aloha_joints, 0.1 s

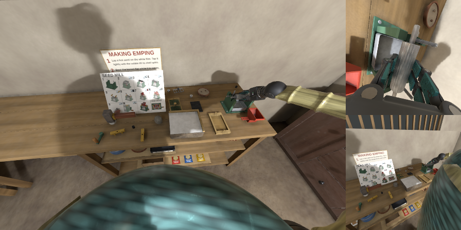R joints 111 68 57 109 66 38 -50, 819 -393 133, 64 16 -75, 73 18 66, 37. Torso joints 631. Camera 127 10 675, 63 10 -77, 15 -99 0
[1.929, 1.181, 0.987, 1.905, 1.159, 0.671, -0.870, 0.33, 0.631]

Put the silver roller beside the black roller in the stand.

[1.925, 1.182, 0.986, 1.907, 1.149, 0.667, -0.863, 0.00, 0.631]
